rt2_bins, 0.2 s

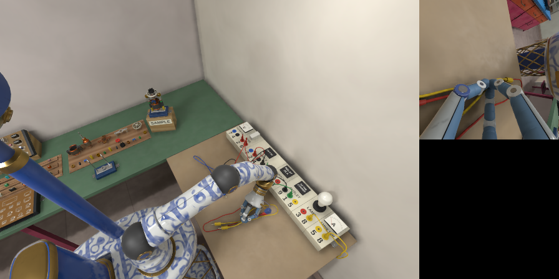R 454 -27 37, -69 -28 -67, -64 67 38, 0, tips 0 -7 148, 5 3 148, -7 6 148. Base. Camera 233 -305 1052, 24 60 -76, 88 -47 -10

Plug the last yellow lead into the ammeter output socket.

0 128 122 120 129 128 133 255 128 128 127 128 128 128 128 128 128 128 128 128
